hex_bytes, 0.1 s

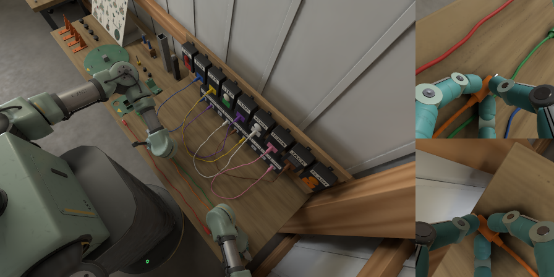R 155 879 -85, 42 77 -48, -50 64 58, 13, tips 0 -15 146, 13 5 145, -14 5 145. L -244 877 393, -42 77 49, -49 -64 58, 11, tips 0 13 147, 13 -5 146, -13 -5 146. Base. Camera 894, 2 91 41, 100 -2 0

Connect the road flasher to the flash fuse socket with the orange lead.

7FE7CE7B5800800800FFF8008008008008008008137EC7FA80383A7AC800800800FFF800800800800800800800800800800800800
